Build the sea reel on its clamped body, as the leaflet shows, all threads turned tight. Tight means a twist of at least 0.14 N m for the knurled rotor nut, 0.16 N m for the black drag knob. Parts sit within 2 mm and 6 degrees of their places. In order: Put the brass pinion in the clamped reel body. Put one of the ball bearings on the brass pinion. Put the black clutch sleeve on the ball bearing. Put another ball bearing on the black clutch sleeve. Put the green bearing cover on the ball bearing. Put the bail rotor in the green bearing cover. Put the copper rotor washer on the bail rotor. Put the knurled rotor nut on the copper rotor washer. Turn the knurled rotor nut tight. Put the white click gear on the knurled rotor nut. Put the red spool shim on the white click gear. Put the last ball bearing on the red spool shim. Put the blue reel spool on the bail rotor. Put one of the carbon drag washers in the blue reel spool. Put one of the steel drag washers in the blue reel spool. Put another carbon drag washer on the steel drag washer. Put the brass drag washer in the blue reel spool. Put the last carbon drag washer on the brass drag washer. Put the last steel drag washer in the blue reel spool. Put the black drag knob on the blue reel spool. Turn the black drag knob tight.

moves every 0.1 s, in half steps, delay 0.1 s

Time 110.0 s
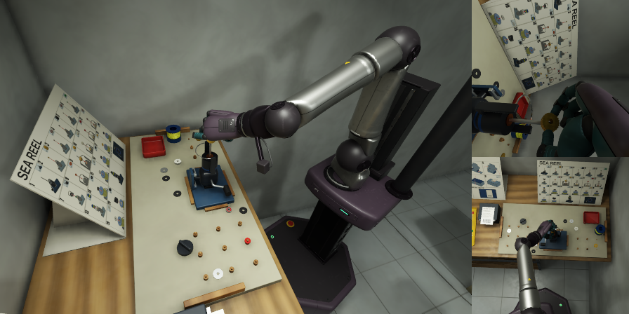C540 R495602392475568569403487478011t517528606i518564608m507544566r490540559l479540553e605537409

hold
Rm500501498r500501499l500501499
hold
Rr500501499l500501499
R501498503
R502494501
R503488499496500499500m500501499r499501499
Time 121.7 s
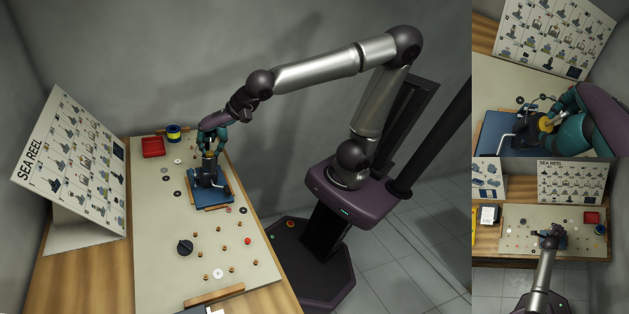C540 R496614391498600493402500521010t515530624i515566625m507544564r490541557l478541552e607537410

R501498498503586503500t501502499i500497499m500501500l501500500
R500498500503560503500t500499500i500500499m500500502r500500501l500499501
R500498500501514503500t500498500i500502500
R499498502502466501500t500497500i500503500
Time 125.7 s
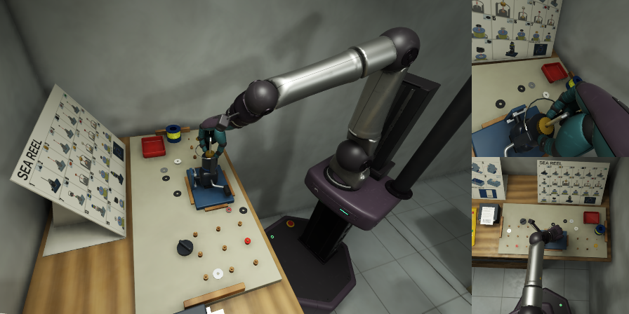C540 R495614391495600495417498556016t515525624i515569625m507543572r490540563l479539556e603538407

R500500504500422500500m500500502r500500502l500500502
R500500506500410500500r500500502
R500498506499408502500l500500502
R498496506499408502500r500500502l500500502
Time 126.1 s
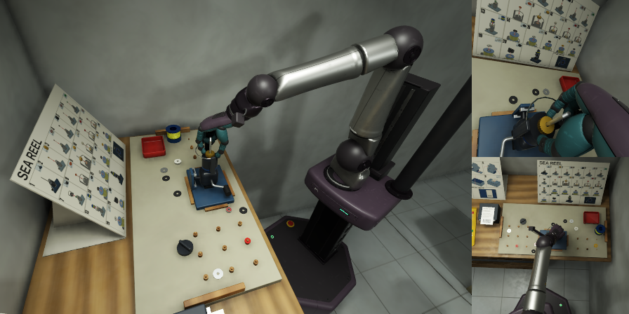C540 R496615391499600494401500517016t515525624i515569625m507543574r490540565l479539558e607537410

R496496505499408504500e485500528
R495494502499406504500
R495496502499400504500
R496496500497386503500
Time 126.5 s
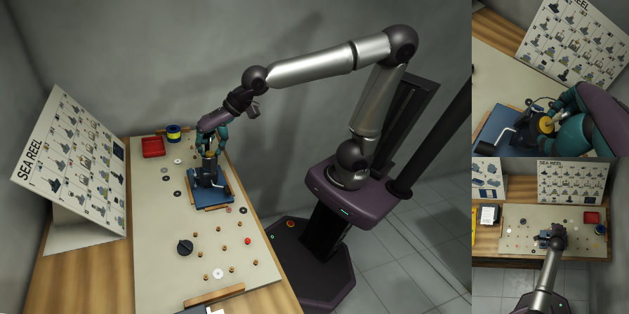C540 R495615391502600494405500469016t515525624i515569625m507543574r490540566l478539559e604537413

R496496499497376503500e412522556
R496496499497368501500
R498498499497374501500t500503501i500496500
R499498502497408501500
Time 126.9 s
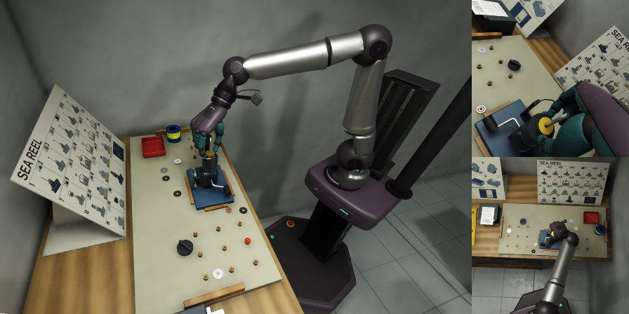C540 R495614391504600496437499422016t515525624i515569625m507543574r490540566l478539559e594540419

R502498501496456500500t500501500i500498500
R504498501498522499500t500506499i500494499r500500499
R506498502498574499500t501512497i501489497m500500497r500500497l501500497
R507498503500608500500t501516496i502485496
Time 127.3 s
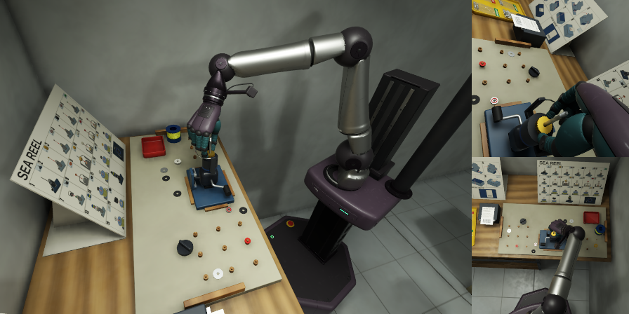C540 R494614391505600495449498414010t514529624i515564625m507543573r490540565l479539559e588542422

R507498503500622500500t502514496m500500497r500500497
R507498503499620502500t503512497i502488497m500500497r500500497l501500498
R506498502499612502500t503510497i501490497m500500497l500500498
R506498500499604502500t503506499i500493498m500500497r500500497l500500498
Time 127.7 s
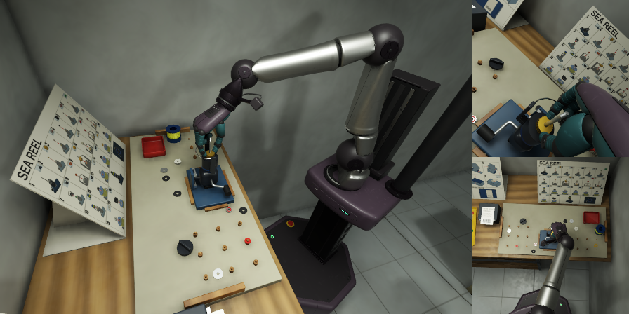C540 R495615391502600493408499460009t514530624i516565625m507543569r491540562l479539555e602538415

R504498500499598502500t503504499i500494498m500500497r500500497l500500498e541494467
R505498498499594502500t503503499i501495499m500500497l500501498
R505498498499594502500i501495499m500501498r499501499
R503498497501598503500t502504499i501494499r499502500
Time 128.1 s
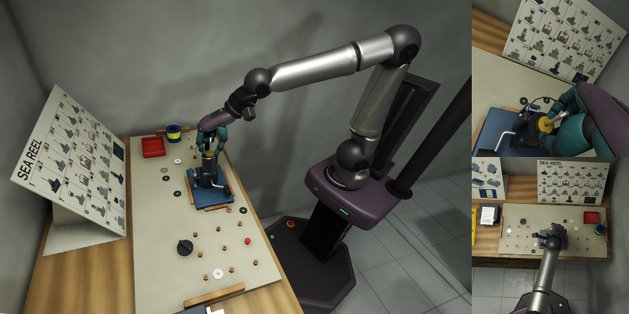C540 R496615391499600492400500510010t515530624i515566625m507544565r490540559l479540553e607537410

R503496499501602503500t501505499i501492498l500501500e480504469
R500496500503584503500t500502500i500496499r501500500
R500496500503556503500t500499500i500501500m500499500r501499500l500499500
R499496502503508503500t500497500i500503500l500499500
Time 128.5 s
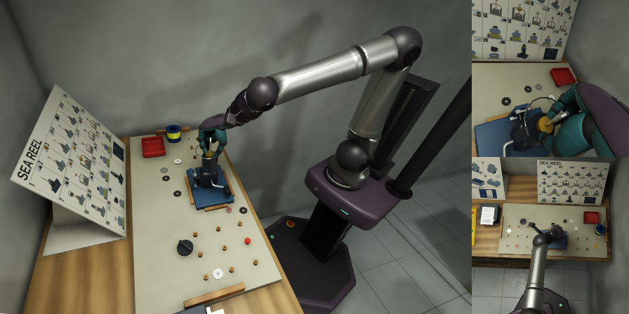C540 R496614391495600494415499552011t514529624i515566625m507544565r491541559l479541553e605537407

R499498502502462501500r500499500
R500500504501426498500
R500500504500410500500t500499500m500500502r500500501l500500501
R499498504499406502500t500498500m500500505r499500503l501499502e511498528
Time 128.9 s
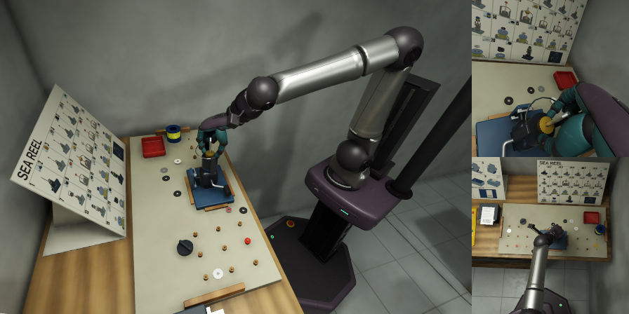C540 R496615391498600494404500528014t515527624i515569625m507543566r491540559l478540553e607537408

R496496505500408504500m499500506r499500504l501498503
R496496505500406504500m499500506r500500504e483502534
R495494502499404504500m500500502r500500502l500500502
R495496502499400502500m500500502r500500502
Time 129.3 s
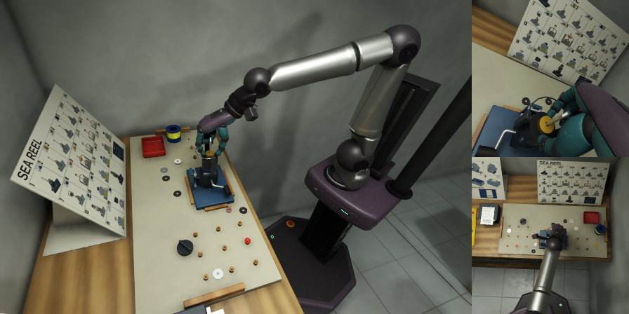C540 R495615391501600494402499479016t514525624i515569625m506543572r490540564l479538556e605537413

R496496500497388501500l500500501
R496496499497376501500m500500502r500500502l500500502e411524558
R496496499496368500500
R498496499496376500500t501503501i500496500m500501501l500501502
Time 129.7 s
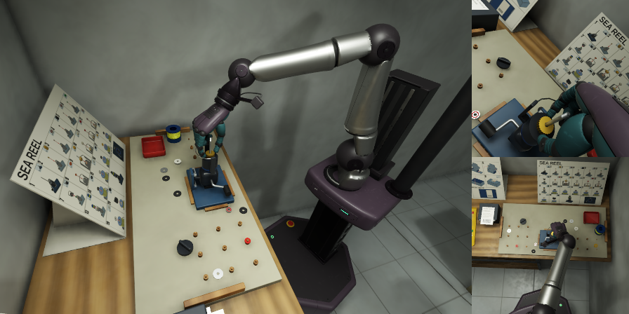C540 R495615391504600495426500433016t514525624i515569625m506543573r490540565l479538558e598539417

R499496502496412500500
R501498503497464501500t501500500i500499500
R504498501497526501500t501507498i501493498m500500499r500501499l500500499
R506500502500578500500t501512497i502487497m500500497r500500497l501500497
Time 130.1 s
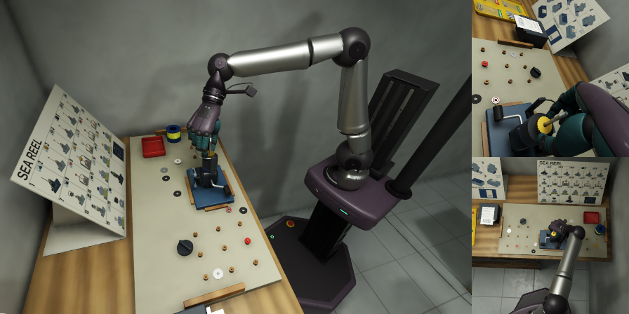C540 R494614391505600495458498409012t515528624i516566625m506544574r490540566l479539559e586543424

R507498503500610500500t501516496i502484496
R507498503500624500500t502519494i502481494m500500497r500500497l501501497
R506498502499620502500t503516495i502484494m500500497r500500497l501500498
R506498502499612502500t503513497i502486496m500500497r500500497l500500498
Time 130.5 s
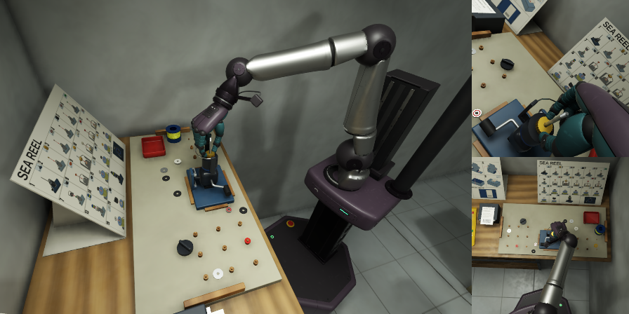C540 R495615391504600494419499442009t514530624i515564625m506544570r490540562l479540556e596539419

R506498500499604502500t503509498i502490497m500500497r500500497l500500498
R505498498499598502500t502508498i501491498m500500497r500500497l500500498e540494464
R505498498499594502500t502506499i500492498m500500497l500501498
R505498498499594502500t502505499i500493498m500500497r500501498l500501498
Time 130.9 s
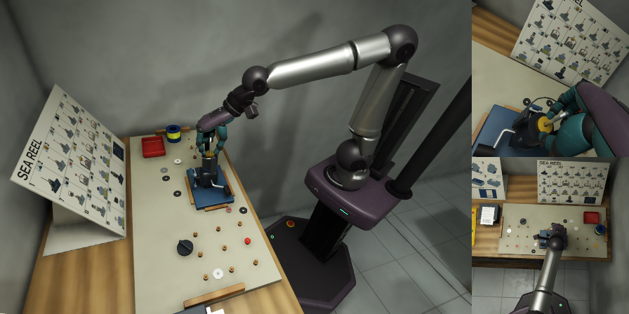C540 R495615392500600493400500492009t515530624i516565625m507544567r491540559l479540553e606537413

R503498497501600503500t502504499i500494498m500501498l500501499
R503498499501602503500t502503499i501495499m500501500r499501500
R501496498503582503500t500501500i500498500m500500501r500500501
R500496500503552503500t500499500i500500501r500499501
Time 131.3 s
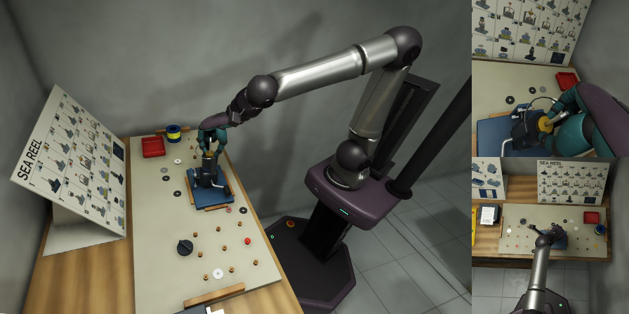C540 R496615391496600494412500547011t514530624i515566625m507544565r490541558l479541552e605537408

R500498500501502503500t500497500i500502500
R499500502502456501500i500502500
R499500502500424500500
R499498504500410500500t500498500i500501500m500500502r500500502l500500502
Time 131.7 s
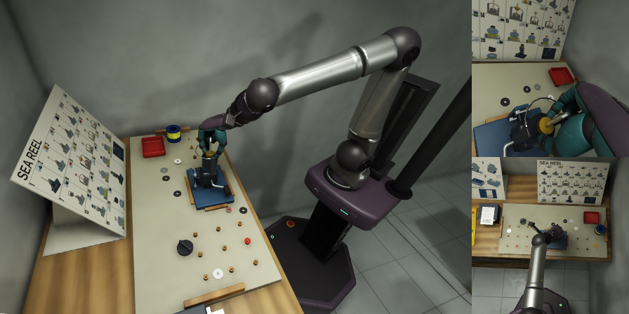C540 R496615391496600494410499543014t514527624i515568626m507544565r491540559l479541552e605537408

R498496506499408502500l500500503
R496496505499408504500m500498504r500501505l500499503e497500525
R496496505499406504500t501499501m500498504l501498503
R494496504499404504500m500498504l501498503e468504539
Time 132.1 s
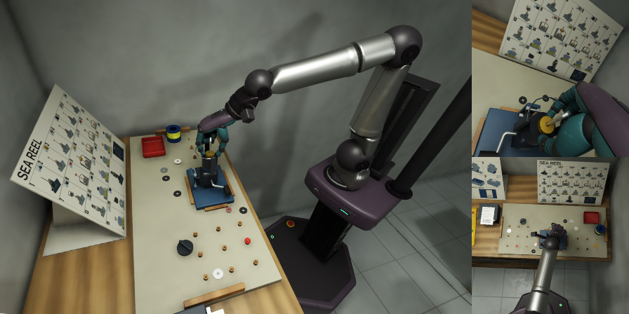C540 R496615391500600493400500497015t514526624i515569626m507543568r491540562l478540555e607537410

R495496502499398504500m500500502r500500502
R496496500499388504500m500500502r499500502l500500502
R496496499497376501500
R497496497497368501500m500501502
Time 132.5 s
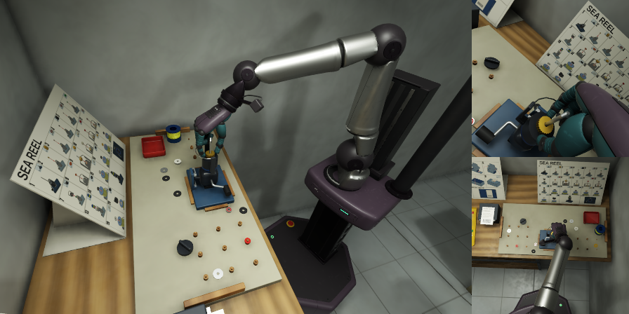C540 R495615391503600495421500439015t515525625i515569626m507542572r490540565l479539558e597539418

R496496499496378500500t500503499i500497499m499502502r500500501l500500501
R500496500496416500500t501510498i501491498m499502501r500500499l500501500
R501498503496470500500t500503499i500497499m500501501r500500501l500500501
R506498502498532499500t500509498i501492498m500500499r500500499l500501499
